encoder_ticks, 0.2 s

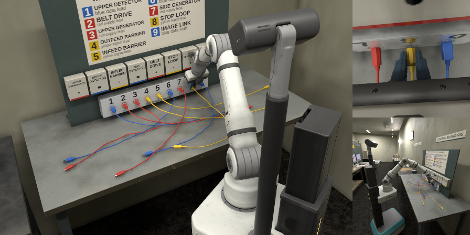R joints 44 37 87 17 29 -30, 592 -465 74, 44 -22 -87, -45 -89 0, 13. Torso joints 428. Base. Camera -336 871 936, 52 -66 -54, -81 -59 -6
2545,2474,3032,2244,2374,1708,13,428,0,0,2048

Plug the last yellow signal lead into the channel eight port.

2543,2487,3012,2239,2377,1716,0,428,0,0,2048
